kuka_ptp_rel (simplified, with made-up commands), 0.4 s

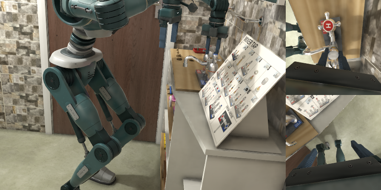R joints 90 37 -71 112 -83 107 -104, 397 -125 968, 0 0 -100, 0 -100 0, 110. L joints 103 34 -106 89 101 -81 142, 510 164 887, 1 0 -100, 100 0 1, 31. Torso joints 304. Base. Camera 751 -1166 1204, -36 85 -38, 91 41 7

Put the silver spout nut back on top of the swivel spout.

L: PTP_REL {A1 -0.78, A2 -0.02, A3 -0.24, A4 0.02, A5 -0.62, A6 0.72, A7 0.09}
L: GRIP(20.6)
